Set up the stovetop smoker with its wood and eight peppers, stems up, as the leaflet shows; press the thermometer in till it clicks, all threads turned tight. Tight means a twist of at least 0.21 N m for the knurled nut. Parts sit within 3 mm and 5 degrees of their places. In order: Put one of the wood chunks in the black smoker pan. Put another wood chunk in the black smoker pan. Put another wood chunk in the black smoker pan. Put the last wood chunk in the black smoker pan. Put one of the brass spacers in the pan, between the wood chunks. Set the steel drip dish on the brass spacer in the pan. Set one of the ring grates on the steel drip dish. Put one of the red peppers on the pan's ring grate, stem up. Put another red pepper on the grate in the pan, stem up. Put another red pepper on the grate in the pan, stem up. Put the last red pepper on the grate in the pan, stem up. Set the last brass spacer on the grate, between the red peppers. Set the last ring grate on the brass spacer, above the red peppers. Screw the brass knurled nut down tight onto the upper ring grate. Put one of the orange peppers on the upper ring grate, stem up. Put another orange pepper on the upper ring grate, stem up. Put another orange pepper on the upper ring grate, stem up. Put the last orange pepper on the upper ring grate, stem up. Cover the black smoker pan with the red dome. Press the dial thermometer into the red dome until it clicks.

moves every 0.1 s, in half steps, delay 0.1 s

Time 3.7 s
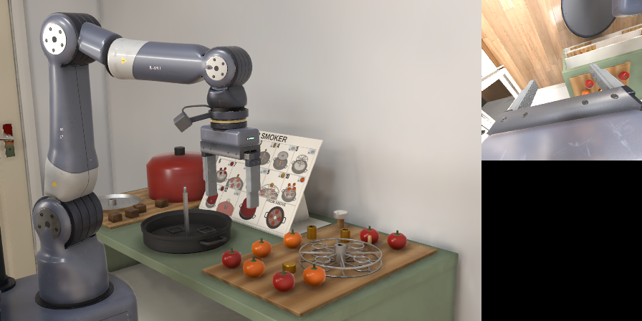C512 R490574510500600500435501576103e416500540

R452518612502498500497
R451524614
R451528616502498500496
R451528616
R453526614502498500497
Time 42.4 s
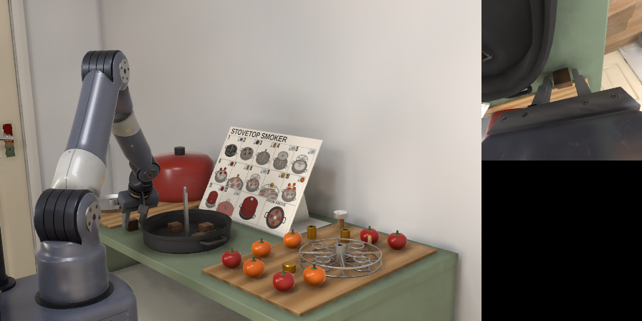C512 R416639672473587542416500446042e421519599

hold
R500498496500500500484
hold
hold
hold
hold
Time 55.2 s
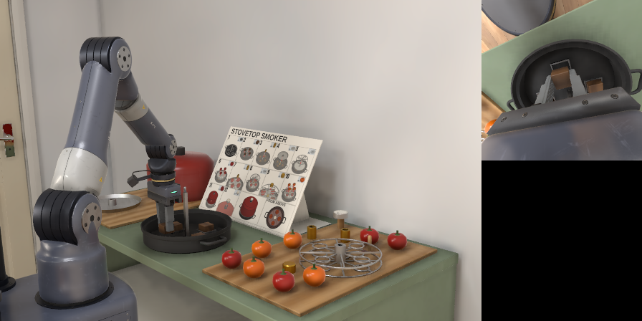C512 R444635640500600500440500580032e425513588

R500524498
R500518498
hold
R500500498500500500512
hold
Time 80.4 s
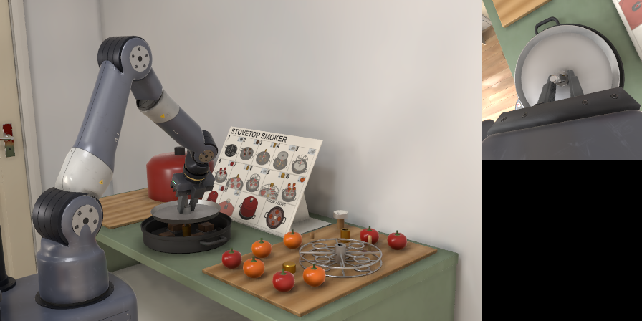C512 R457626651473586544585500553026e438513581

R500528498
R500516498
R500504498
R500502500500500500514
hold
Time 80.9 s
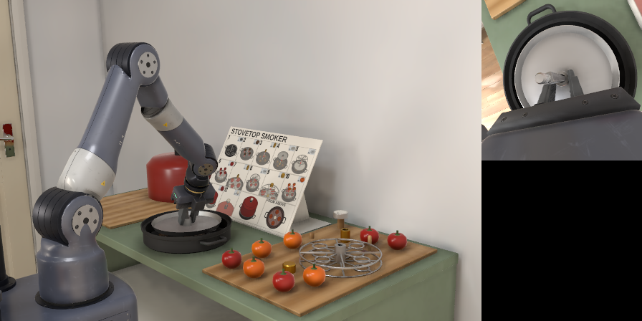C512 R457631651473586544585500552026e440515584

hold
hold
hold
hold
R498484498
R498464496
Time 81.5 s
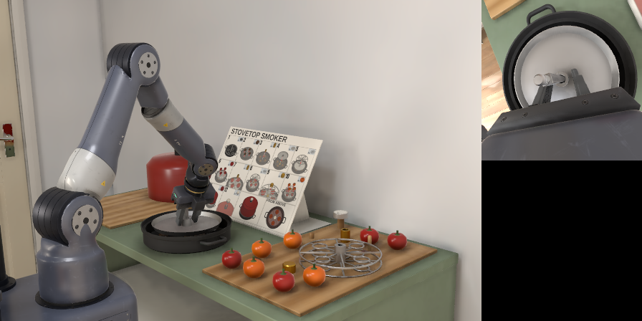C512 R457631652473586544585500552040e440515583

R500440496
R500420498
R500396498
R500380498
R505388492
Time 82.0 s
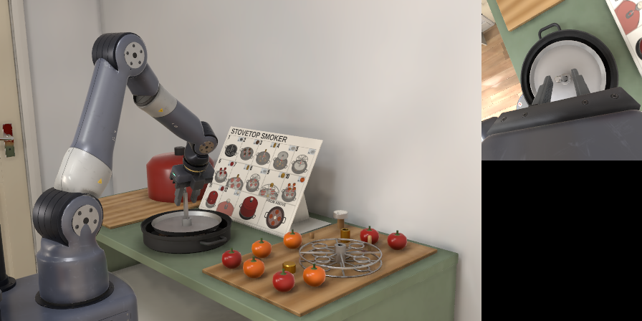C512 R457610651473586544585500552040e431507572

R515402487
R547422472500502500500
R578442455498504500500
R600462441498504500500
R608478436498506498506
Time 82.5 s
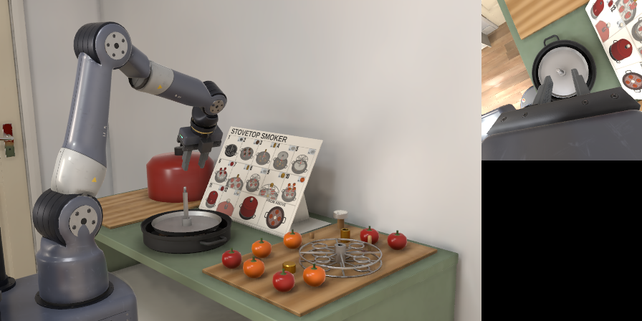C512 R470588644474586544586500551040e430505564

R610490436496506498500
R610498436496504498500
R614500434496506498500
R612500434
R610500434498506498500
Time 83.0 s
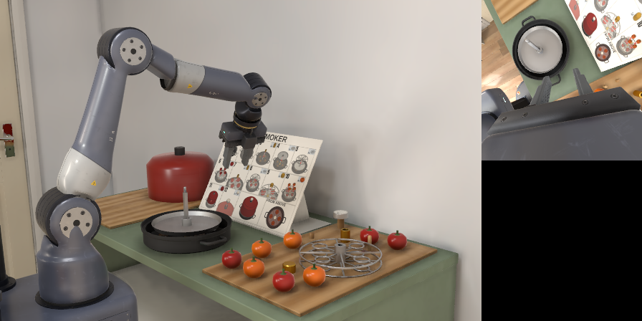C512 R503586625478588543589500546046e445509563

R608502436496506498504
R608502436496506498500
R608504436498506498500
R606510437498506498500
R600518441496504498500
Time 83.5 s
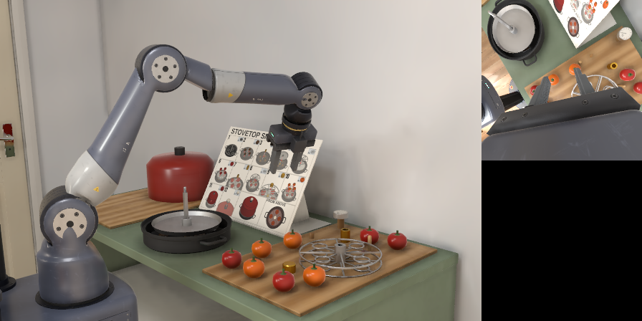C512 R530586609481589542591500542050e464521560

R593532444496504500500
R583544451498506500500
R572560456
R557572465498504498500
R538582477
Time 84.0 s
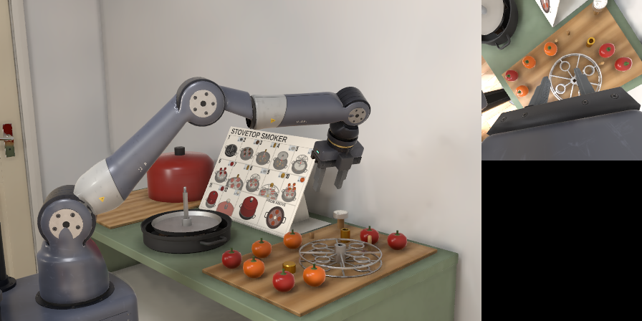C512 R555600595483590541593501538050e482539557

R521588488
R509586495
R502582498
R498562500
R498538500
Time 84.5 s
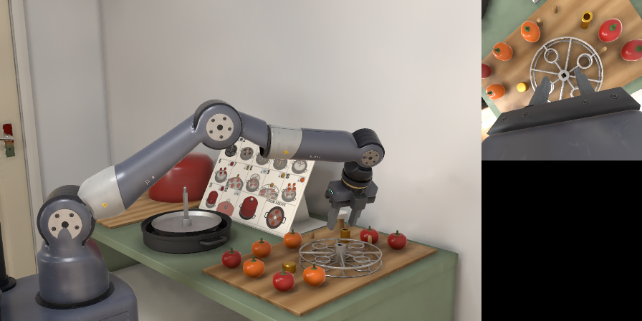C512 R558623594483590541593501537050e487548557

R498516500
hold
hold
R498498500
hold
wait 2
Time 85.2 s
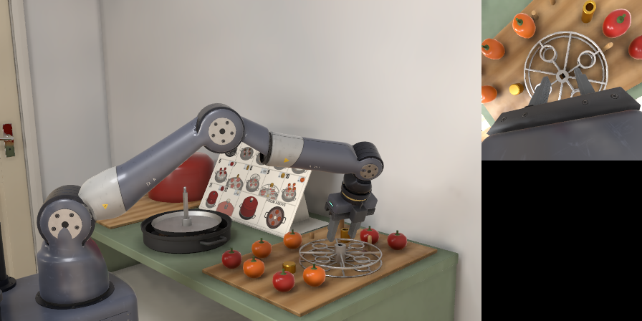C512 R558625594483590541593500537050e488548557

hold
R496498500
hold
R496496500
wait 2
R496516502
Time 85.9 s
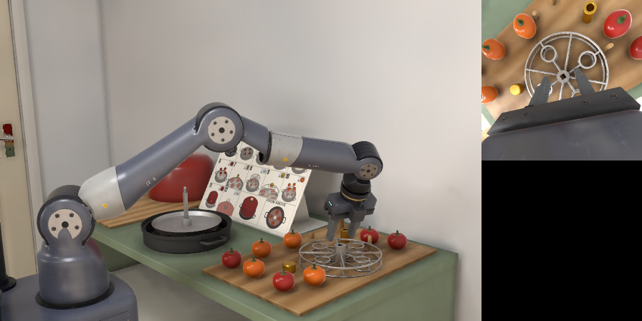C512 R558625594483590541593500537050e488548557

R496532504
R496534502
R498526500
R498514498
hold
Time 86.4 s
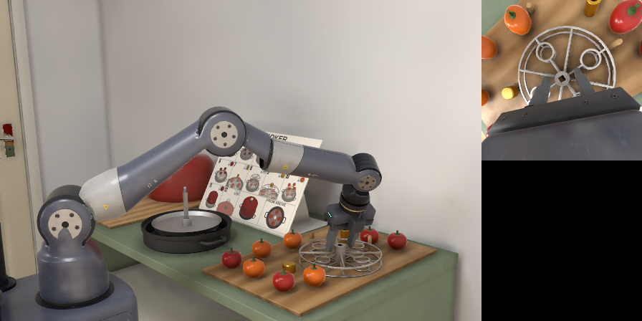C512 R557632594483590541593500537050e489550557

hold
R498498500500500500467
hold
hold
hold
hold
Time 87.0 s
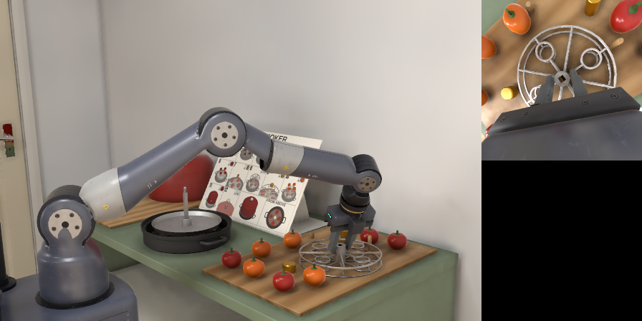C512 R557632594483590541593501537028e489550557

hold
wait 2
R498482500
R494466499
R481446508
R462436521
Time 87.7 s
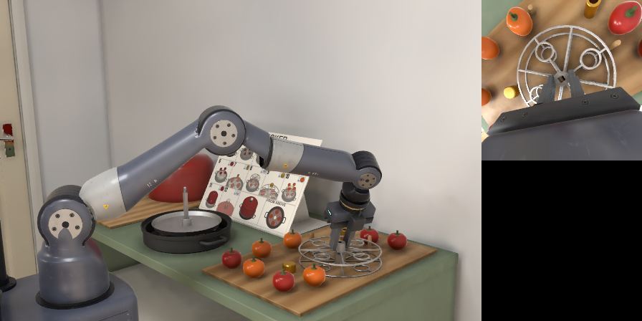C512 R556626595483590540593501537027e487546557

R434436538500502498500
R407444552
R394454559502502500500
R394460561502502502500
R392464560500502502500
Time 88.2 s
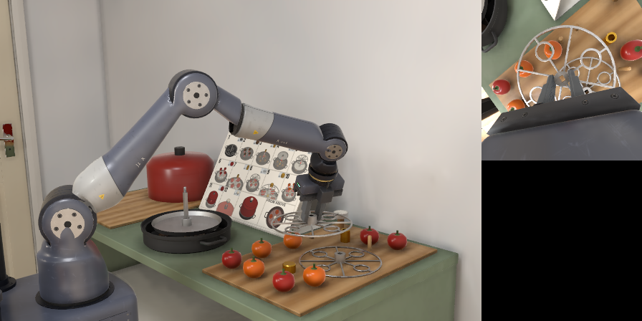C512 R535614607485590541594499535027e468524562

R390462562500502500500
R390462562500502500500
R390462560500502500500
R394464559502502502500
R394462559502502502500
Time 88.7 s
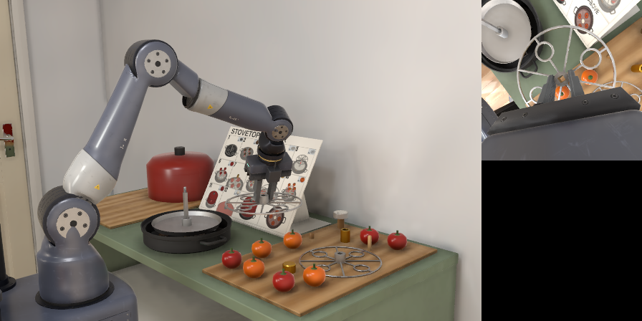C512 R503604626486590541595500533027e447511565

R392462560500502500500
R392464560500504500500
R392464560
R392464558502502502500
R398470557
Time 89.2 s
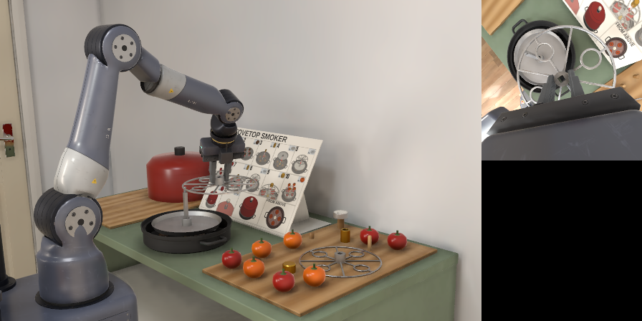C512 R474595642487590541595500530027e429504564

R405480554502502500500
R432502540
R458522522
R483530511
R496528502
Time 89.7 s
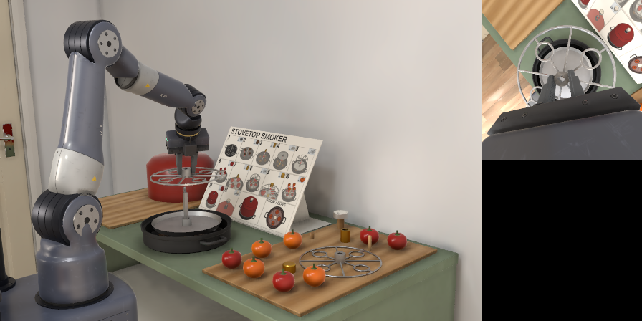C512 R458596651488590542596500529027e423504566

R500516498
hold
hold
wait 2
R502498498
R504498496
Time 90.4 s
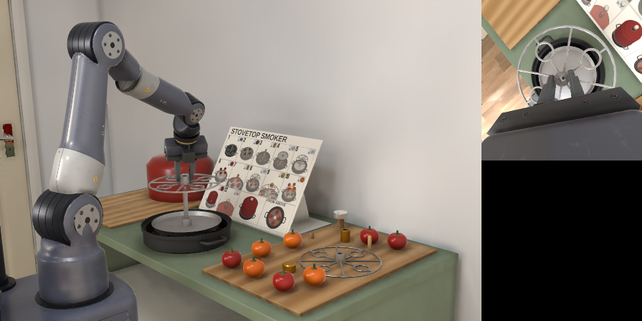C512 R458600652488590542596500529027e424504567

hold
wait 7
R498500498
R496504498
R496506498500502502500
R498508496
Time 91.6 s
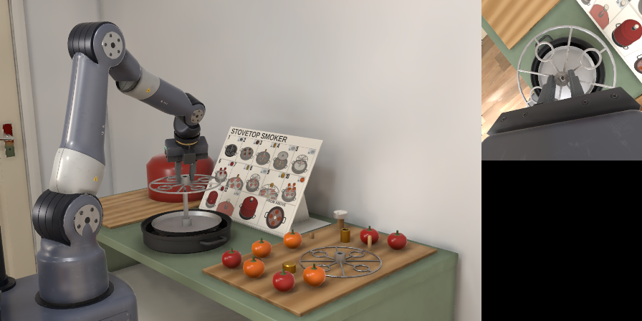C512 R458601652488590542596500529027e424504567

R500508496500500500500
R500508498
R500508500
R500508498
R498508498
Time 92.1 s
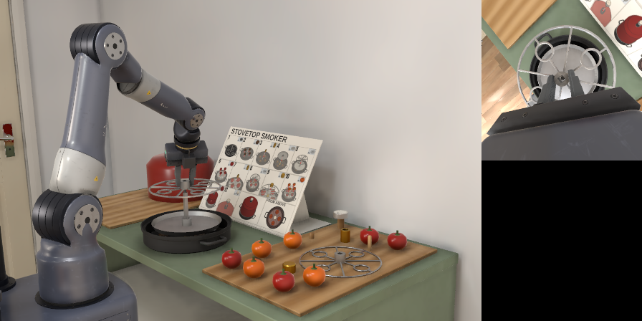C512 R458604652487590542596500529027e425505569

R498510498
R500510498
R500508496
R500508496
R500508498
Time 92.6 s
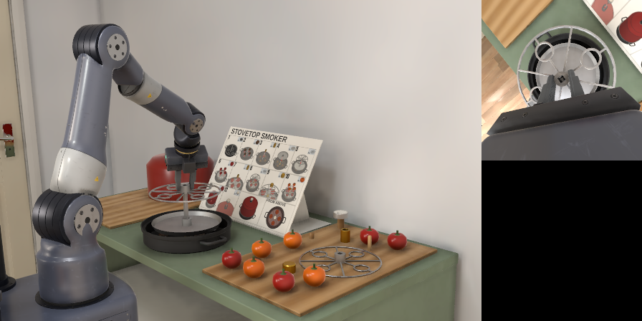C512 R458607651487590542596500528027e426505570

hold
hold
hold
R500514498
R500532498
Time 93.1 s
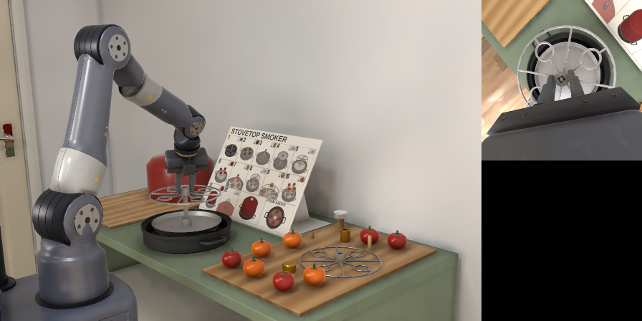C512 R458609651487590542596500529027e427506571

R500546498
R500550498
R500548498
R500542498
R500528498
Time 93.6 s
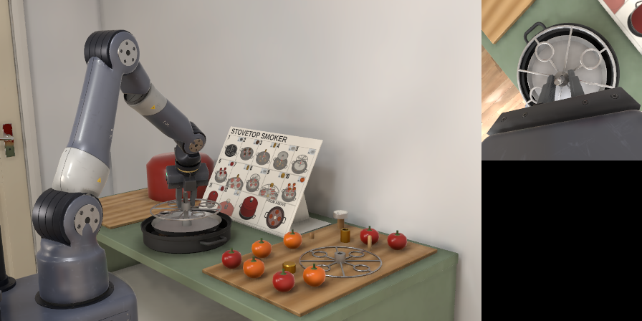C512 R458621651487590542596500529027e431509578

R500518498
R500506498
R500502498500500500513
hold
hold
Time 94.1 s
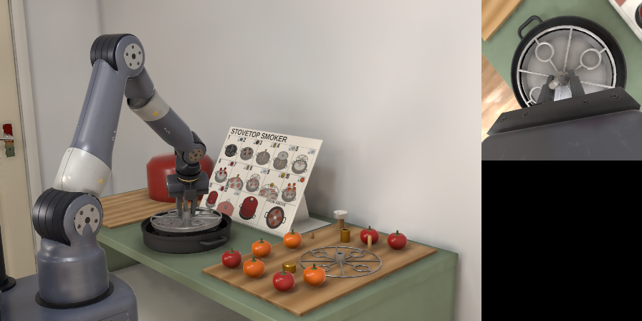C512 R458625651487590542596500528038e432510579

hold
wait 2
R500484498
R500466498
R500446498
R500428496
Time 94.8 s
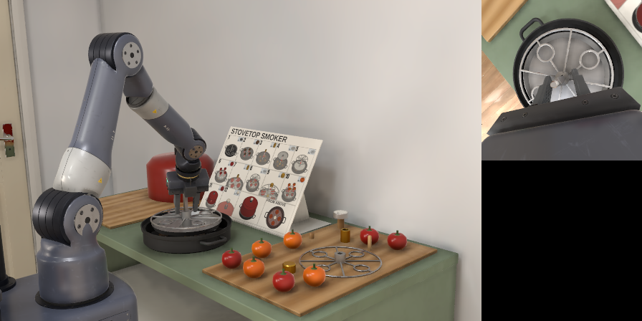C512 R458618652487590542596500529040e430508576

R500410496
R503404490500500500504
R515412465500498500500
R532430439500498500506
R546452414500496500500
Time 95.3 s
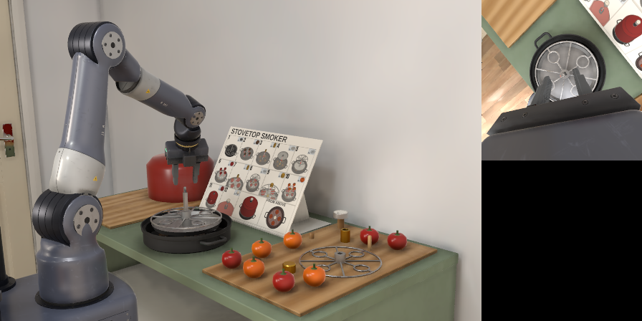C512 R460598647487590542596500529049e423502562

R555470399498496500506
R560484389498496500500
R558494389498494500506
R556504391
R556514397498496500505
